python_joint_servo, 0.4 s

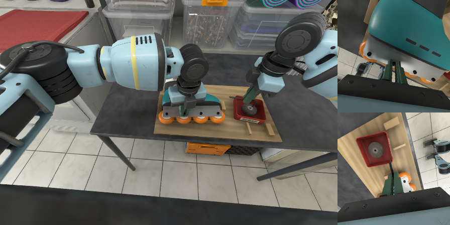R joints 108 45 -65 102 82 -103 -28, 536 -243 868, 4 3 -100, -99 16 -3, 4. L joints 121 6 -95 83 90 -85 -87, 509 -32 802, -1 0 -100, 28 -96 0, 9. Torso joints 318. Base. Camera 215 5 1208, 58 4 -81, 7 -100 0
right.servo_j([1.879, 0.790, -1.131, 1.780, 1.424, -1.800, -0.484])
right.gripper.move(0.004)
left.servo_j([2.119, 0.112, -1.657, 1.452, 1.565, -1.477, -1.514])
left.gripper.move(0.009)
torso.move(0.318)
base.move(0.000, 0.000, 0.000)

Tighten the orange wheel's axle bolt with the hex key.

right.servo_j([1.926, 0.755, -1.172, 1.707, 1.483, -1.823, -0.492])
right.gripper.move(0.000)
left.servo_j([2.118, 0.112, -1.658, 1.454, 1.561, -1.476, -2.444])
left.gripper.move(0.000)
